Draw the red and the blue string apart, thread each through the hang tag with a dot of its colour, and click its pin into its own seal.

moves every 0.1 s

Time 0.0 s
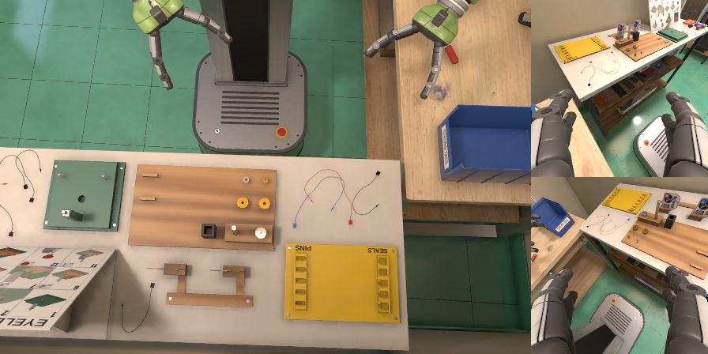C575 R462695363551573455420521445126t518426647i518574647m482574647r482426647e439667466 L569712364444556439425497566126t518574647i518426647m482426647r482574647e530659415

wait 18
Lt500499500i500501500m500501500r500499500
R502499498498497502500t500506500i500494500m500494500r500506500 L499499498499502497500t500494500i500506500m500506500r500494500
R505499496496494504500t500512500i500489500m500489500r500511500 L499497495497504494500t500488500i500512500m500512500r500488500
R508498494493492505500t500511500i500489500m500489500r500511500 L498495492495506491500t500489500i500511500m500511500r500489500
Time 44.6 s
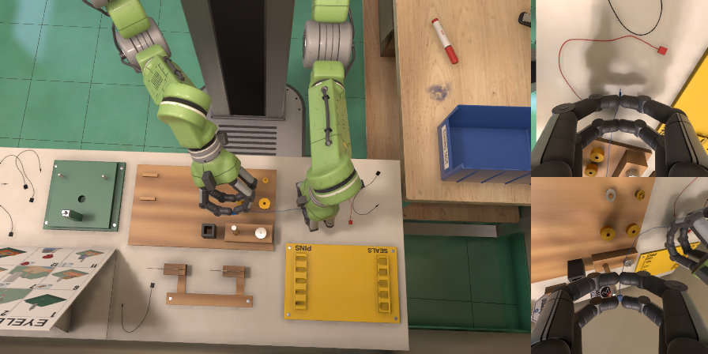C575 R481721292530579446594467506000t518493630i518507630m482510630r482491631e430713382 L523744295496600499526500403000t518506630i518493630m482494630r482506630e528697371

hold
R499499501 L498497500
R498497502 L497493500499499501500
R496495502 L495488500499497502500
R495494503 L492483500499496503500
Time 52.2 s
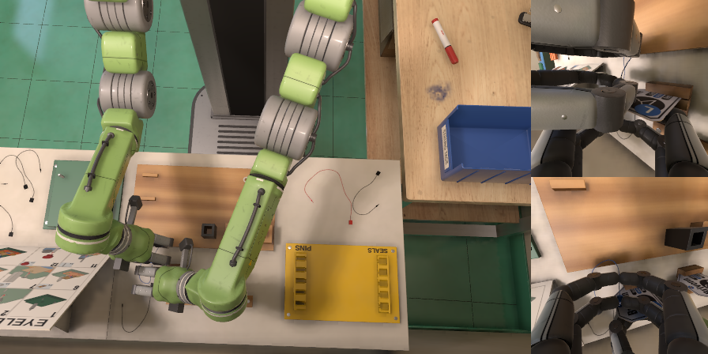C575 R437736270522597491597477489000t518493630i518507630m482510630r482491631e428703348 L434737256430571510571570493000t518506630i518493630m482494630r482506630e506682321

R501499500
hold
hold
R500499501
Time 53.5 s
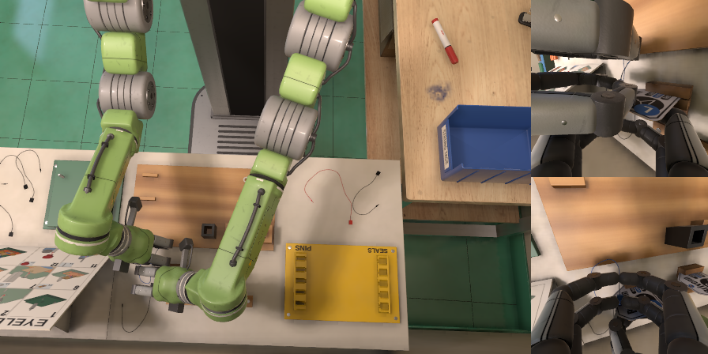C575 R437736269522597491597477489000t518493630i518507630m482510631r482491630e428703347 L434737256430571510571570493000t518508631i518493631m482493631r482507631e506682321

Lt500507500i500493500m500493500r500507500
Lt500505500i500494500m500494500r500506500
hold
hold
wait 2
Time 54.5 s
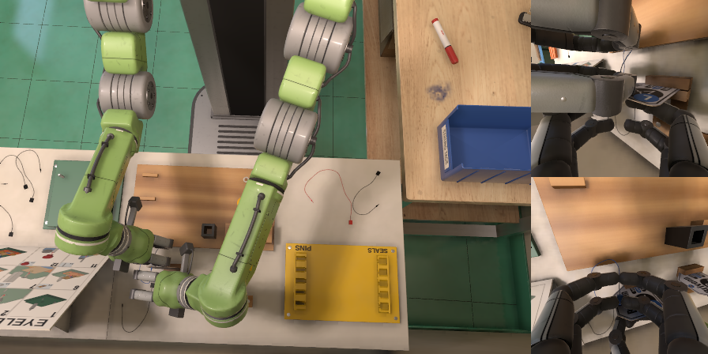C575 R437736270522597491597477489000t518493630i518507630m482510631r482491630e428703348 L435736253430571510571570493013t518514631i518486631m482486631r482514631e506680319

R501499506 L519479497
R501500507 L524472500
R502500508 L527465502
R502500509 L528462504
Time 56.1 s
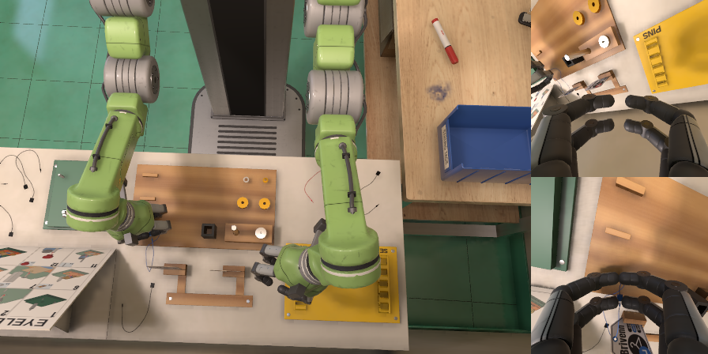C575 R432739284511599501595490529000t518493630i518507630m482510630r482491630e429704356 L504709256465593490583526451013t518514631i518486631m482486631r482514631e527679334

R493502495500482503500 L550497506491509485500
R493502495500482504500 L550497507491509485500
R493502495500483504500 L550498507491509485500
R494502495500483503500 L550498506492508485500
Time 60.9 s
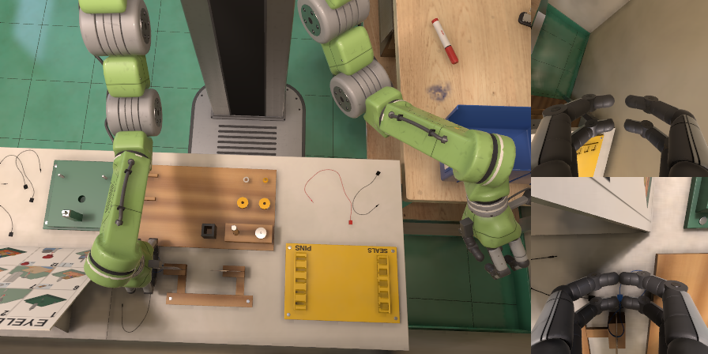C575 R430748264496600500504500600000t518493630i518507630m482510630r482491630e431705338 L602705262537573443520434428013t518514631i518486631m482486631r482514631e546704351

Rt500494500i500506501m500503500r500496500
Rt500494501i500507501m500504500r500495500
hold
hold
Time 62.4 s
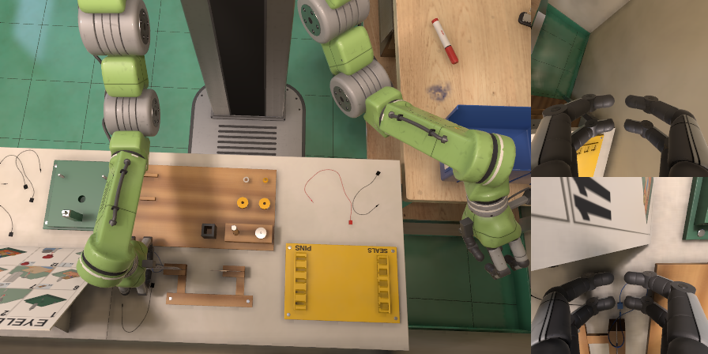C575 R427749264496600500504500600012t518486631i518514631m482514630r482486630e429705338 L602705262537573443520434428013t518514631i518486631m482486631r482514631e546704351

hold
Rm500501501
Rt500506500i500495500m500496501r500504501
hold
Ri500495500m500495500r500505500
Rt500504500i500495500m500495500r500505500
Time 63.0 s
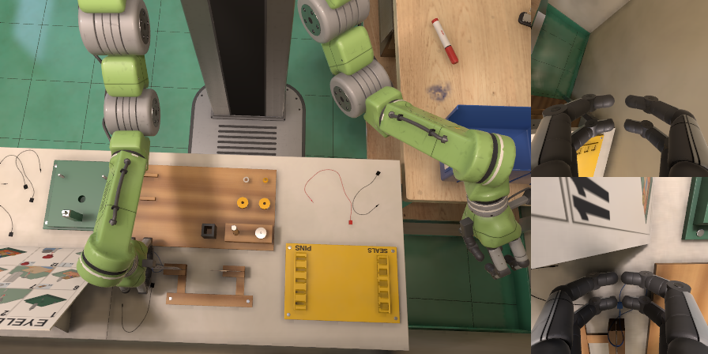C575 R427748264496600500504500600002t518492631i518509631m482510631r482490631e429705339 L602705262537573443520434428013t518514631i518486631m482486631r482514631e546704351

Rt500504500i500495500m500495500r500505500
Ri500496500m500495500r500505500
Rt500501498i500496497m500497498r500503498
Rt500502498i500495497m500496498r500504498
hold
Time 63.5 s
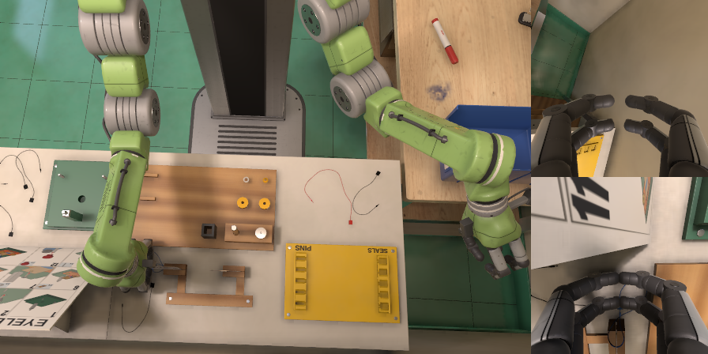C575 R427749264496600500504500600000t518494631i518506630m482506630r482494630e429705339 L602705262537573443520434428013t518514631i518486631m482486631r482514631e546704351

Rt500505498i500493497m500494497r500506497
Rt500507496i500489494m500490494r500510494
Rt500507495i500489493
Rm500490494r500510494
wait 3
R501498501
R503498501
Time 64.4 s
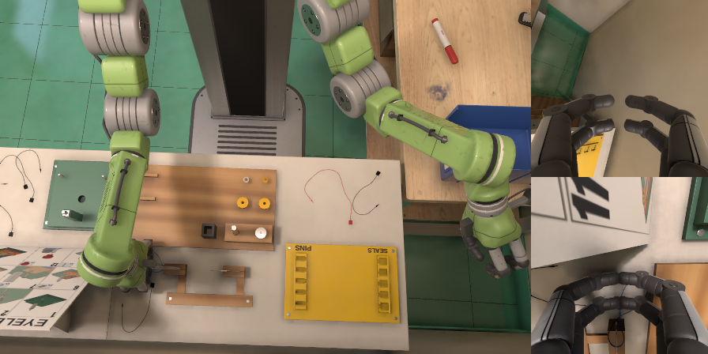C575 R427748264496600500504500600000t518494630i518505630m482505630r482494630e430705339 L602705262537573443520434428013t518514631i518486631m482486631r482514631e546704351

R504498501
R503499501
R502499501
R502499501
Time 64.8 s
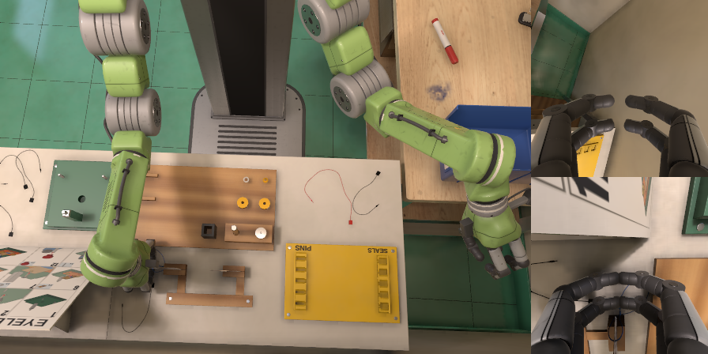C575 R428748264495600500504500600000t518494630i518505630m482505630r482494630e430705338 L602705262537573443520434428013t518514631i518486631m482486631r482514631e546704351

hold
hold
hold
hold
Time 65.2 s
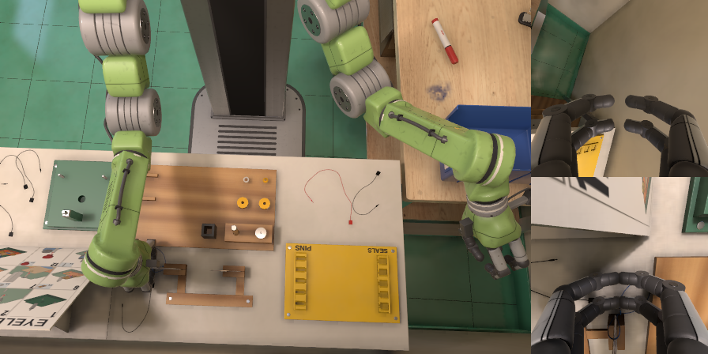C575 R429748264496600500504500600000t518494630i518505630m482505630r482494630e430705338 L602705262537573443520434428013t518514631i518486631m482486631r482514631e546704351

hold
hold
hold
hold
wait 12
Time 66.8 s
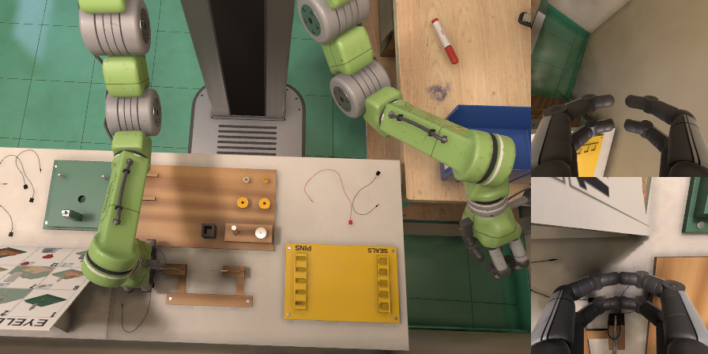C575 R429748264496600500504500600000t518494630i518505630m482505630r482494630e430705338 L602705262537573443520434428013t518514631i518486631m482486631r482514631e546704351

R501500501
R503500501
R504500501
R506500501
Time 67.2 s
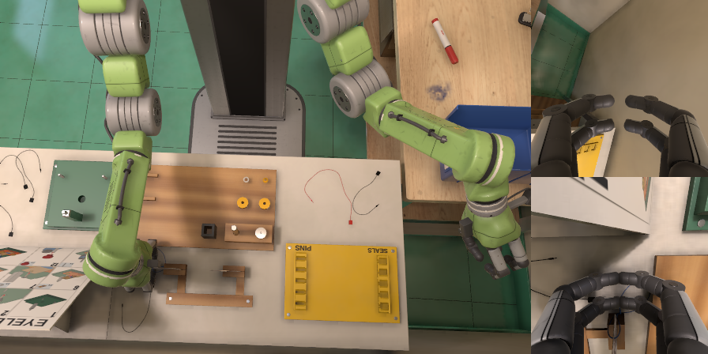C575 R429748264495600500504500600000t518494630i518505630m482505630r482494630e430705338 L602705262537573443520434428013t518514631i518486631m482486631r482514631e545704351

hold
L501500501
hold
hold
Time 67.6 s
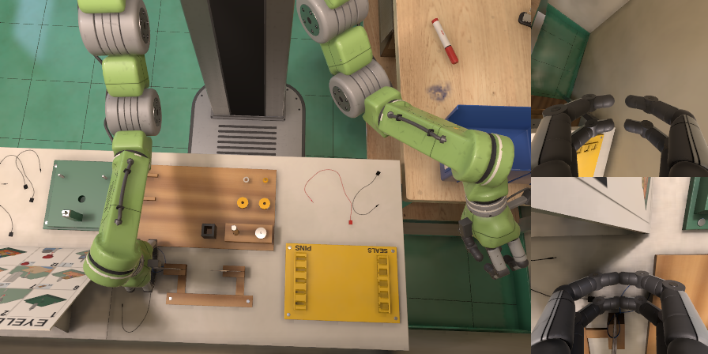C575 R429748264495600500504500600000t518494630i518505630m482505630r482494630e431705338 L602705262537573443520434428013t518514631i518486631m482486631r482514631e545704351

hold
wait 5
R507500501
R509500501
R510500501
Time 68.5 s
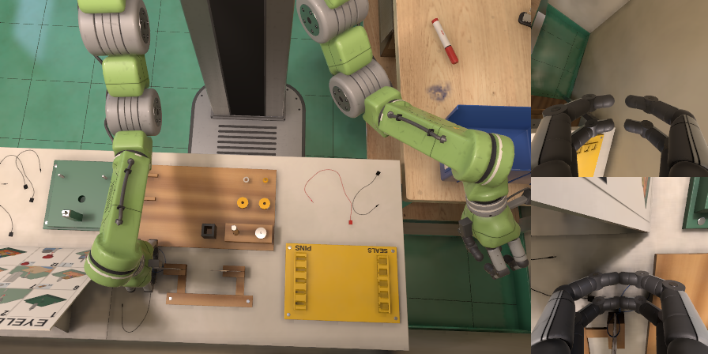C575 R430748264495600500504500600000t518494630i518505630m482505630r482494630e431705338 L602705262537573443520434428013t518514631i518486631m482486631r482514631e546704351

R511500501500499499500
hold
hold
hold
hold
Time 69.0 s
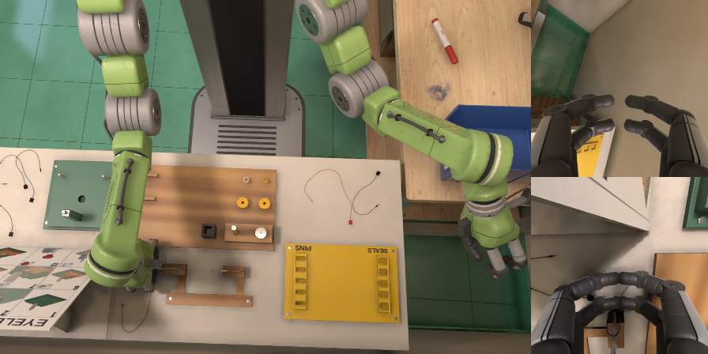C575 R430748264496600501503500600000t518494630i518505630m482505630r482494630e431705338 L601705262537573443520434428013t518514631i518486631m482486631r482514631e545704351

hold
hold
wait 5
R511500500
R512500500
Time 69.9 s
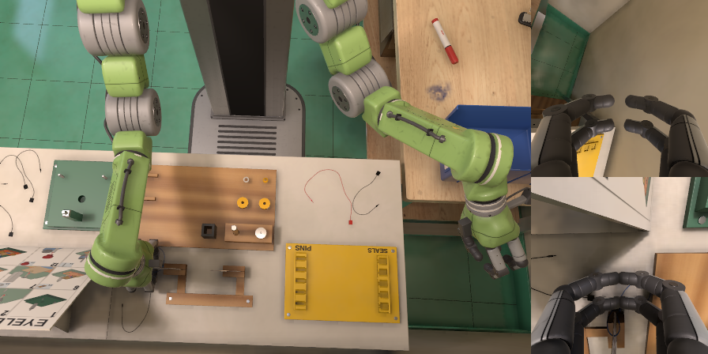C575 R430748264496600501503500600000t518494630i518505630m482505630r482494630e431705338 L602705262537573443520434428013t518514631i518486631m482486631r482514631e546704351

hold
R511500501
hold
hold
hold
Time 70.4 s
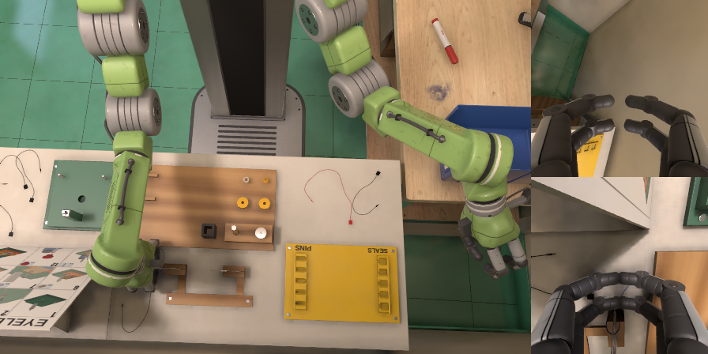C575 R430748264496600501503500600000t518494630i518505630m482505630r482494630e431705338 L602705262537573443520434428013t518514631i518486631m482486631r482514631e546704351

hold
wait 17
R504500501i500490494
R498499501t500503497i500494496m500494496r500506496
R493496501t500498499i500501499m500502499r500499499
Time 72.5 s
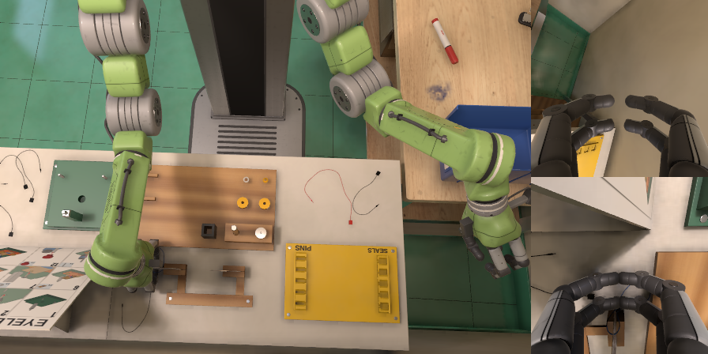C575 R430748264497600500503500600000t518494630i518505630m482505630r482494630e431705338 L602705262537573443520434428013t518514631i518486631m482486631r482514631e546704351

R489492501t500494500i500507500m500507500r500494500
R487492501t500494501i500507501m500508501r500493501
R487494501
hold
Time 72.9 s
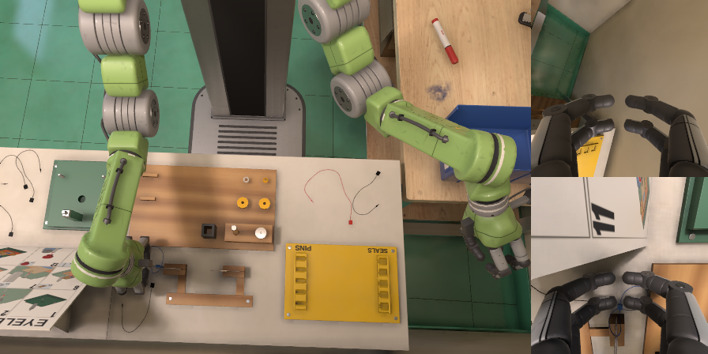C575 R425745264496600500503500600009t518488631i518512631m482513630r482488631e429704338 L603705262537573443520434428013t518514631i518486631m482486631r482514631e546704351

R497499502i500501500m500501500r500499500
hold
Rm500499500
hold
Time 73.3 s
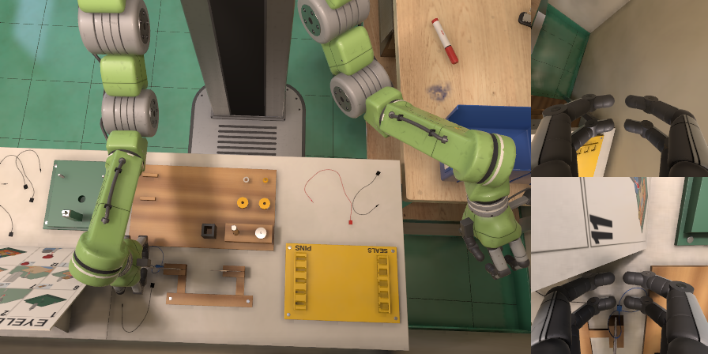C575 R425745264496600500503500600010t518487631i518512631m482513630r482487631e429704338 L603705262537573443520434428013t518514631i518486631m482486631r482514631e546704351

hold
hold
hold
hold
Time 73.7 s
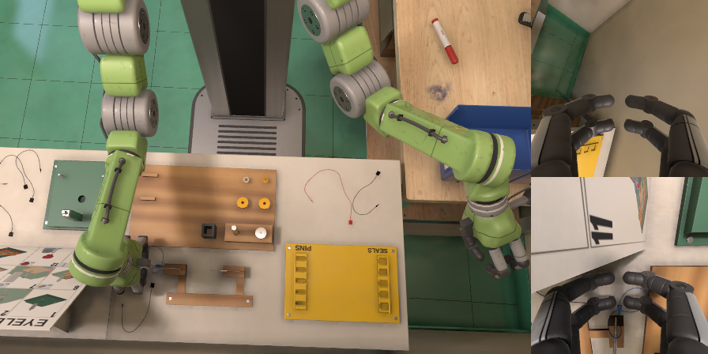C575 R425745264496600500503500600010t518487631i518512631m482512630r482487631e429704338 L602705262537573443520434428013t518514631i518486631m482486631r482514631e546704351

hold
hold
hold
hold
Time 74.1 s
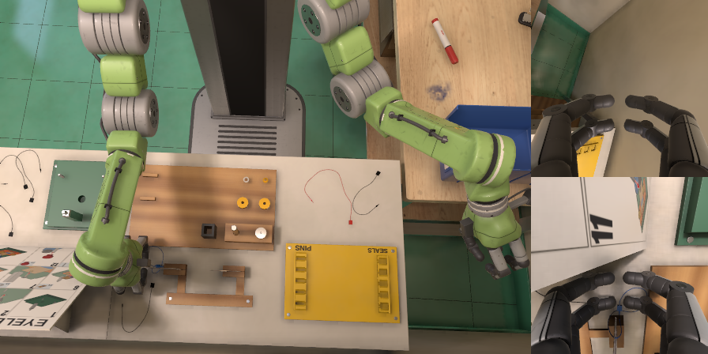C575 R425745264496600500503500600010t518487631i518512631m482512630r482487631e429704338 L602705262537573443520434428013t518514631i518486631m482486631r482514631e546704351

hold
hold
hold
hold
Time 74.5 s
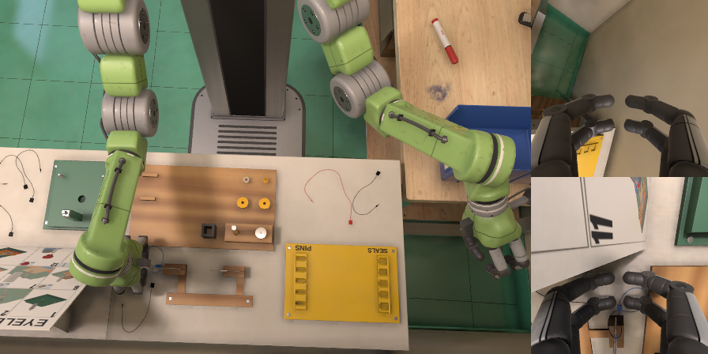C575 R425745264496600500503500600010t518487631i518512631m482512630r482487631e429704338 L602705262537573443520434428013t518514631i518486631m482486631r482514631e546704351

hold
hold
hold
hold
R499489503498502499500
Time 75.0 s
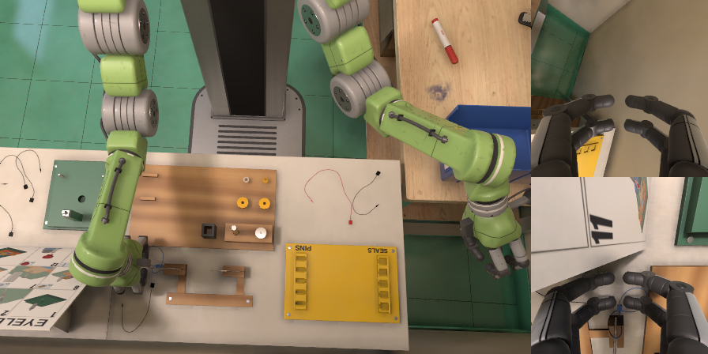C575 R425745264496600500503500600010t518487631i518512631m482512630r482487631e429704338 L602705262537573443520434428013t518514631i518486631m482486631r482514631e546704351

R499478506495504498500
R500468509493506498500
R503463512492507497500
R508468513492510495500
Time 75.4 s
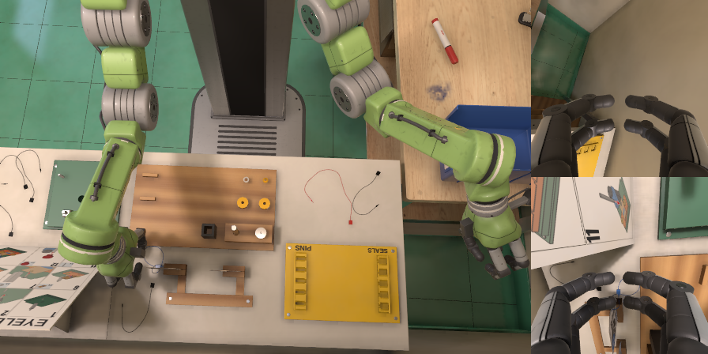C575 R425735266498600492510508599010t518487631i518512631m482512630r482487631e428704342 L602705262537573443520434428013t518514631i518486631m482486631r482514631e546704351

R513477512492513494500
R518483511492515493500
R521486511492515493500
R522487512492514492500
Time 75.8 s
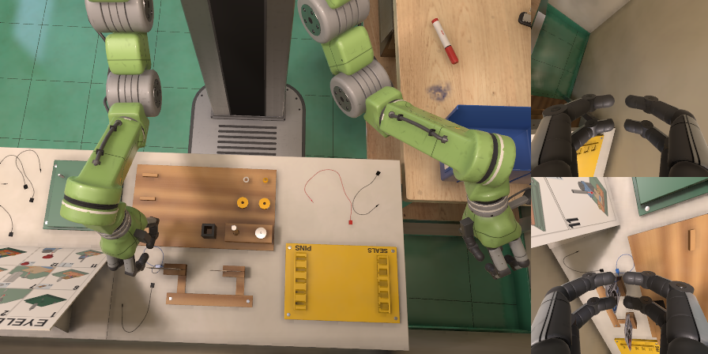C575 R434725271504597477533520592010t518487631i518512631m482512630r482487631e430706350 L602705262537573443520434428013t518514631i518486631m482486631r482514631e546704351

R522487512492514492500
R522487512492515492500
R522487513492514491500
R521487512492514490500
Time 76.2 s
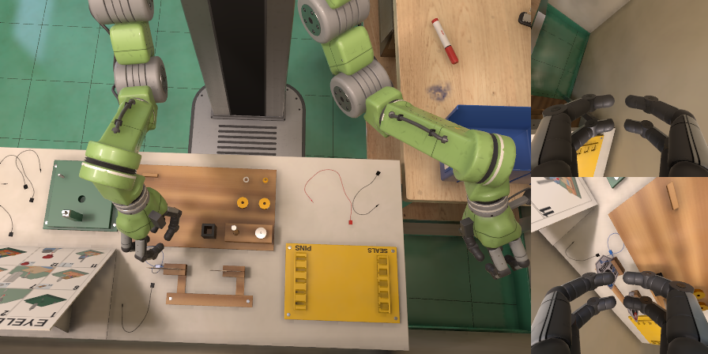C575 R444719276509593463555526580010t518487631i518512631m482512630r482487631e432708359 L602705262537573443520434428013t518514631i518486631m482486631r482514631e546704351

R521487512493514490500
R522488512493513490500
R524488512493512489500
R527490512494512488500
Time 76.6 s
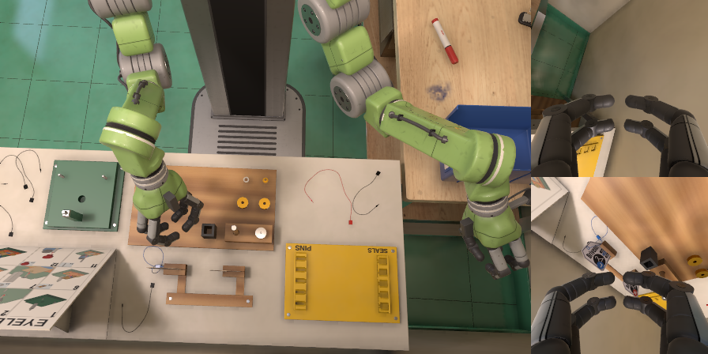C575 R453714279513587452571525566010t518487631i518512631m482512630r482487631e433711367 L602705262537573443520434428013t518514631i518486631m482486631r482514631e546704351

R531492512496513488500
R534496510501512488500
R537498509505511488500
R539500509508511487500
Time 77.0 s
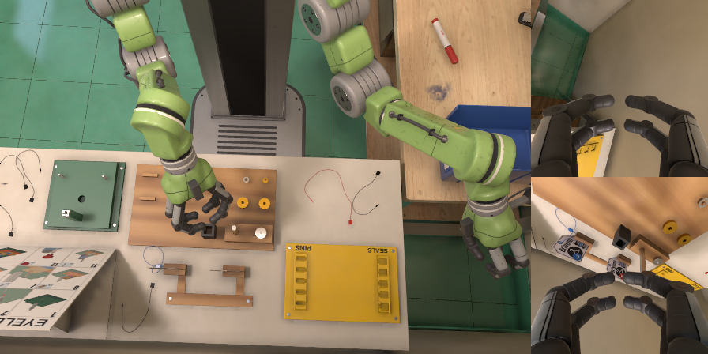C575 R467711283518583447586513550010t518487631i518512631m482512630r482487631e435711369 L602705262537573443520434428013t518514631i518486631m482486631r482514631e546704351

R542502509508511487500
R543503509508511487500
R543502510508511487500
R543502510507511486500
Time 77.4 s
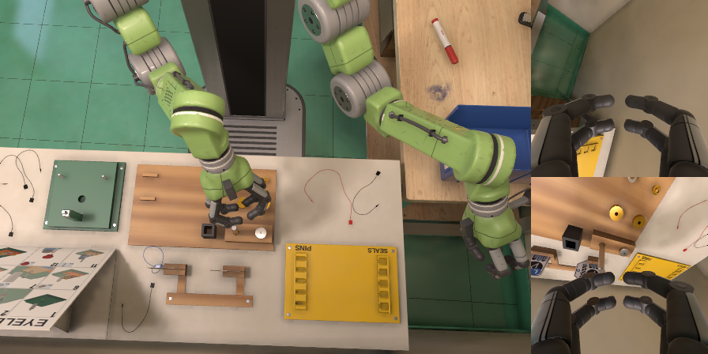C575 R488712287526585453594489532010t518487631i518512631m482512630r482487631e440708366 L603705262537573443520434428013t518514631i518486631m482486631r482514631e546704351

R543502509507511486500
R543503509508510487500
R542504509508510487500
R539506507508510490500
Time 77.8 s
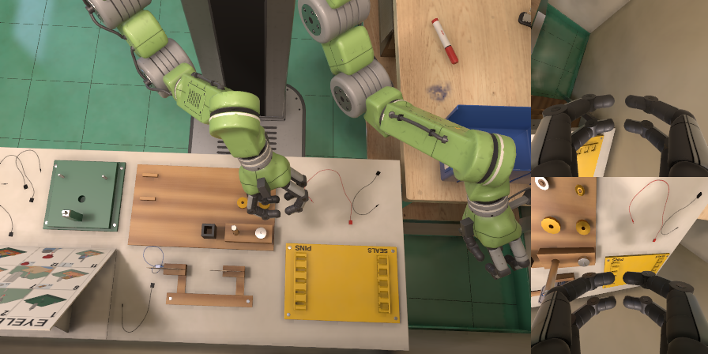C575 R508714290535583458594468514010t518487631i518512631m482512630r482487631e445707364 L603705262537573443520434428013t518514631i518486631m482486631r482514631e546704351

R535509506509508494500
R531510504511504501500
R527510503513501508500
R524510501513500512500
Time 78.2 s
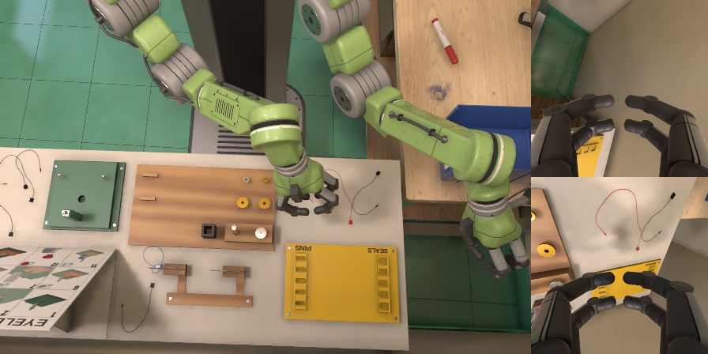C575 R522719292531590469595468501010t518487631i518512631m482512630r482487631e455702357 L602705262537573443520434428013t518514631i518486631m482486631r482514631e546704351

R523511501514499512500
R523512501514499512500
R522514501514500512500
R521515501514500512500e531461478 Le500501499
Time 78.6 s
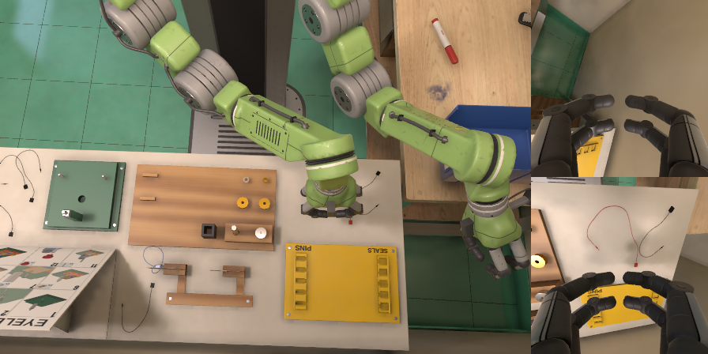C575 R532725292513599490599486496010t518487631i518512631m482512630r482487631e470690347 L603705262537573443520434428013t518514631i518486631m482486631r482514631e545704351

R519515501513500511500e531461479
R517517501509499508500e526473483
R516521502506499504500e521482488
R515524502502500502500e516491493 Le501499499
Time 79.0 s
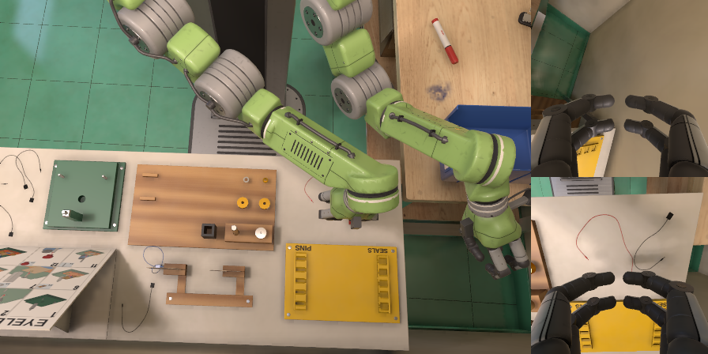C575 R540733292500600506600500496010t518487631i518512631m482512630r482487631e481676339 L603706262537573443520434428013t518514631i518486631m482486631r482514631e546705350

R513526502
R510525502499500499500
R507519501
R503510501
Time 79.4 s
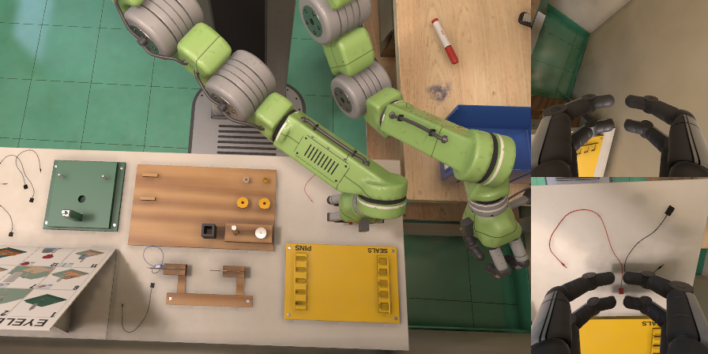C575 R545743292499600506600501496010t518487631i518512631m482512630r482487631e485675337 L603705262537573443520434428013t518514631i518486631m482486631r482514631e546705351

hold
R499500501
hold
hold
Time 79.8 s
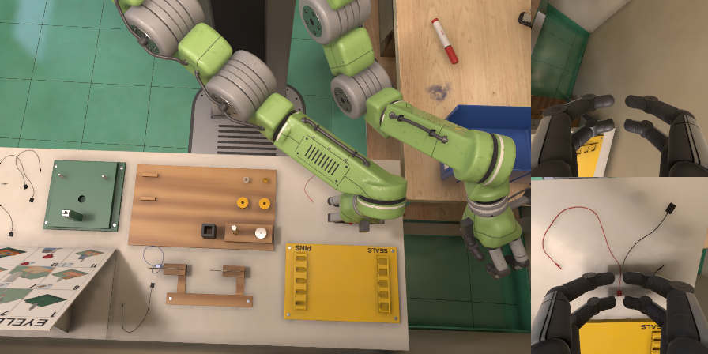C575 R546744292500600505600500496010t518487631i518512631m482512630r482487631e485675337 L602705262537573443520434428013t518514631i518486631m482486631r482514631e546705351

R499503501
R499508500
R498510500
R498508500
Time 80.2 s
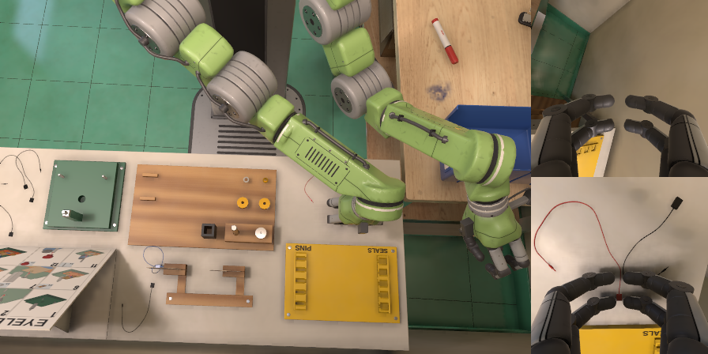C575 R546747292500600506600500496010t518487631i518512631m482512630r482487631e486675337 L603705262537573443520434428013t518514631i518486631m482486631r482514631e546705351

R498505501
hold
hold
Rt500505499i500495500m500495500r500505500
hold
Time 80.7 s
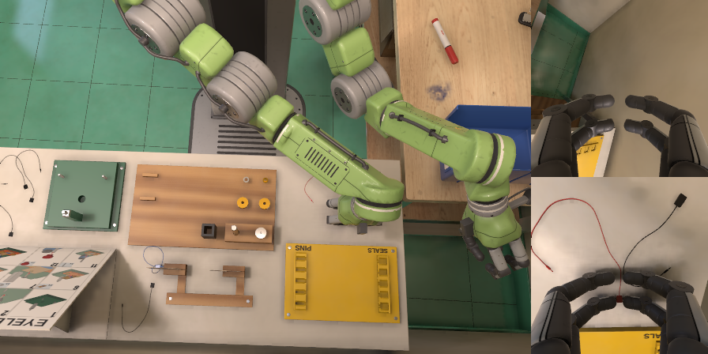C575 R546749292500600505600500496009t518487631i518512631m482512630r482488630e486675337 L602705262537573443520434428013t518514631i518486631m482486631r482514631e546705351

Rt500505500i500495500
Rt500504500i500495500m500501500r500499500
Rt500504500
Rt500500499i500498498m500497499r500503499
Rt500501498i500495496m500494498r500506498
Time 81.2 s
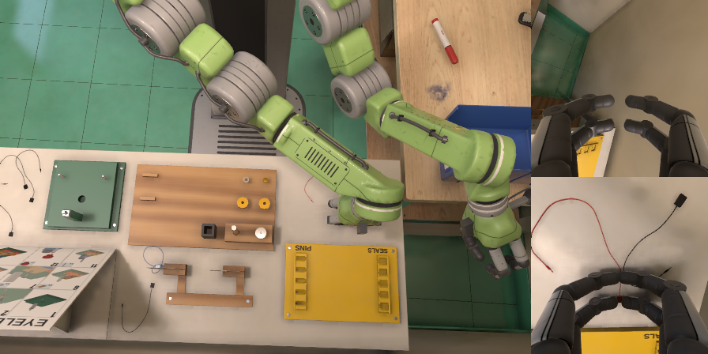C575 R546749292500600505600500496000t518493631i518506631m482509630r482490630e486675337 L603705262537573443520434428013t518514631i518486631m482486631r482514631e546705351

Rt500502497i500494496m500493497r500507497
Rt500503498m500493497r500507497
R499497501
R499491501
R499490501t500501500i500498499m500495498r500505498
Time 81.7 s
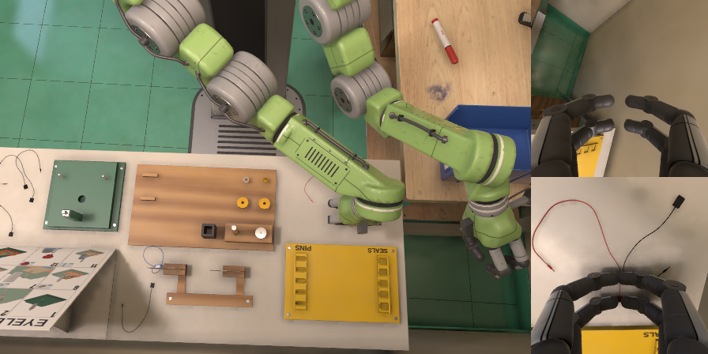C575 R546748292500600505600500496000t518493630i518505630m482509631r482490631e486675337 L603705262537573443520434428013t518514631i518486631m482486631r482514631e546705351

R498493501
hold
Rt500501499
hold
